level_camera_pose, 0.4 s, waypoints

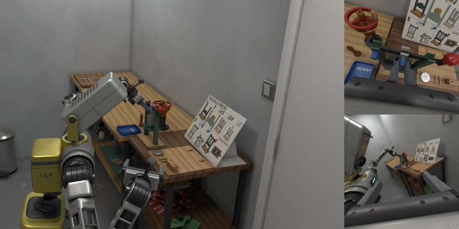R -57 635 1185, 1 7 100, 99 15 -2, 110. L -99 709 2017, 62 73 29, 42 0 -91, 14. Base. Camera 1746, 2 34 94, 100 -7 0
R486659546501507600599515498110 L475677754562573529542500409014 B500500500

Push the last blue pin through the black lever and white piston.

L478677755562573529543500410000
